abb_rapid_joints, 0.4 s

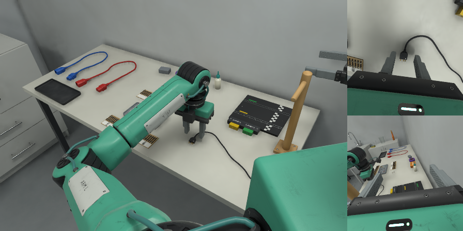R joints 15 30 2 126 -114 54 -14, 590 -221 1039, 74 67 -11, 66 -75 -5, 110. L joints 60 29 -63 96 -117 104 20, 601 132 837, 1 2 -100, -61 -80 -2, 42. Torso joints 582. Camera -1 239 1433, 76 -6 -65, -15 -99 -8
T_ROB_R: MoveAbsJ [14.6,30.1,1.8,126.0,-113.6,54.1,-13.9], vmax, fine, tool0;
T_ROB_R: g_MoveTo 110.0;
T_ROB_L: MoveAbsJ [60.2,28.6,-62.9,95.7,-116.5,103.6,20.3], vmax, fine, tool0;
T_ROB_L: g_MoveTo 42.0;
Set_torso [582.4];

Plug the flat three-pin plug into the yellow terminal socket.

T_ROB_R: MoveAbsJ [14.5,30.1,1.8,126.0,-113.5,54.0,-13.9], vmax, fine, tool0;
T_ROB_L: MoveAbsJ [62.2,28.5,-66.5,93.0,-113.6,101.8,20.1], vmax, fine, tool0;
T_ROB_L: g_MoveTo 39.0;
